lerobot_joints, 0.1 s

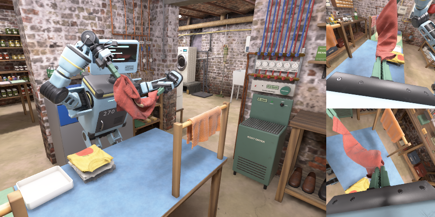R joints 147 39 -57 85 96 -106 -24, 513 -217 1336, 52 31 -80, 85 -29 45, 4. L joints 141 56 -93 112 142 -34 -41, 493 78 1190, 21 -92 -32, -98 -20 -8, 3. Torso joints 385. Base. Camera 1307 -733 1478, -65 69 -32, 73 69 1
{"right_j1.pos": 146.8, "right_j2.pos": 39.2, "right_j3.pos": -57.2, "right_j4.pos": 85.0, "right_j5.pos": 96.3, "right_j6.pos": -106.3, "right_j7.pos": -24.5, "right_grip.pos": 3, "left_j1.pos": 141.1, "left_j2.pos": 55.7, "left_j3.pos": -93.0, "left_j4.pos": 112.5, "left_j5.pos": 141.7, "left_j6.pos": -33.8, "left_j7.pos": -40.6, "left_grip.pos": 3, "t1.pos": 385.2, "forward.pos": 0.0, "left.pos": 0.0, "turn_left.pos": 0.0}

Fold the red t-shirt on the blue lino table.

{"right_j1.pos": 143.1, "right_j2.pos": 41.7, "right_j3.pos": -54.8, "right_j4.pos": 86.5, "right_j5.pos": 100.4, "right_j6.pos": -105.2, "right_j7.pos": -28.5, "right_grip.pos": 0, "left_j1.pos": 143.6, "left_j2.pos": 54.2, "left_j3.pos": -90.6, "left_j4.pos": 106.9, "left_j5.pos": 143.2, "left_j6.pos": -44.3, "left_j7.pos": -41.3, "left_grip.pos": 4, "t1.pos": 385.4, "forward.pos": 0.0, "left.pos": -0.3, "turn_left.pos": 0.0}
